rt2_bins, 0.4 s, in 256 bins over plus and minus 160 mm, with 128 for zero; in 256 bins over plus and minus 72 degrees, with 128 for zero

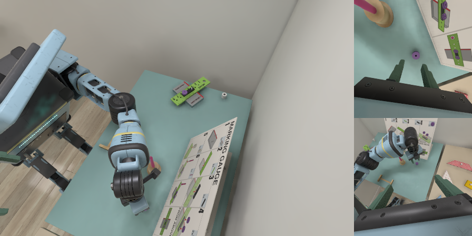R 433 -145 381, 46 45 -77, 69 -72 0, 110. L 631 14 81, 0 -1 -100, 87 -49 1, 44. Base. Camera 831 -50 862, -30 46 -84, 84 55 0

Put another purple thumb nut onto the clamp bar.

0 128 128 128 128 128 128 0 134 123 116 129 129 128 153 128 128 128
